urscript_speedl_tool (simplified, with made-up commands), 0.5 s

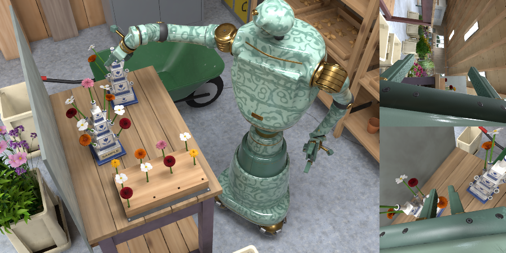R -372 1067 1318, -69 71 13, 28 10 96, 22. L 528 1546 1125, -45 -18 -88, -2 -98 21, 110. Base. Camera 2330, -2 75 66, 100 3 0

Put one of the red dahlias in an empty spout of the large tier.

right: speedl(in_tool([-0.001, -0.001, -0.001, 0.00, 0.00, 0.00]), a=5)
right: rq_move(203)
left: speedl(in_tool([0.000, 0.000, 0.000, 0.00, 0.00, 0.00]), a=5)
left: rq_move(0)
set_base([0.067, 0.146, 0.390])
